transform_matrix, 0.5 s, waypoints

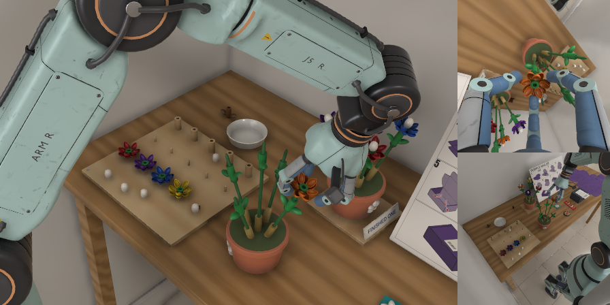R 420 -151 1015, -3 37 -93, -11 92 37, 45, tips 0 -30 147, 27 16 147, -26 15 147. Base. Camera -164 -546 1658, 55 54 -64, 71 -71 2
matrix: -0.993 -0.115 -0.027 0.420 -0.116 0.920 0.373 -0.151 -0.018 0.374 -0.927 1.015; gripper: 0.045; thumb: 0.000 -0.030 0.147; index: 0.027 0.016 0.147; middle: -0.026 0.015 0.147
base: 0.000 0.000 0.000

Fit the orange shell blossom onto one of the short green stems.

matrix: -0.993 -0.114 -0.026 0.419 -0.116 0.921 0.373 -0.143 -0.018 0.373 -0.928 0.993; gripper: 0.030; thumb: 0.000 -0.026 0.146; index: 0.020 0.013 0.145; middle: -0.020 0.013 0.145
